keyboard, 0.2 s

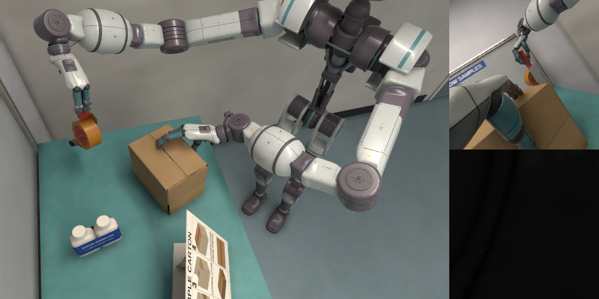R -393 818 773, -8 99 -14, 56 -7 -83, 10, tips 21 43 152, 30 78 155, 5 70 152. L -71 976 740, -58 81 -12, 79 59 16, 119, tips 22 13 152, 30 -132 153, 6 -130 155. Base. Camera 1137, 9 79 61, 99 -11 0

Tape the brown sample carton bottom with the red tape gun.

R> d24 r39 w14 k3 q2 l4 x10 thumb 2 0 -1 middle 0 2 2
